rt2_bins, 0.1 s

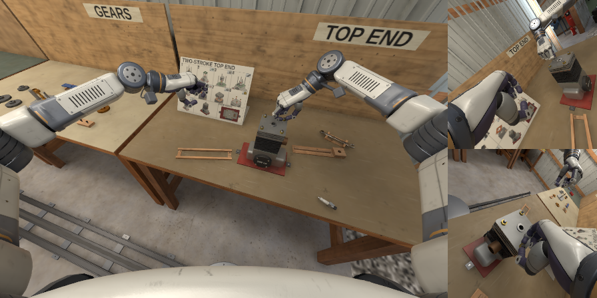R 617 -232 216, 0 0 -100, -8 100 0, 2, tips 18 35 105, 18 59 108, 7 44 67, -9 40 60, -21 40 54. L 639 85 292, 22 -45 -87, -39 77 -50, 10, tips 18 -29 106, 18 -65 108, 6 -44 74, -10 -40 66, -21 -39 59. Base. Head 0 50. Camera 127 1 632, 64 0 -77, 0 -100 0

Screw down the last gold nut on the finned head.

0 128 128 128 128 128 116 255 128 128 128 128 128 128 128 128 127 128 129 126 128 128 128 128 128 128 128 128 128 227 128 128 128 128 128 128 128 128 128 128 128 128 128 128 128 128 128 128 128 128
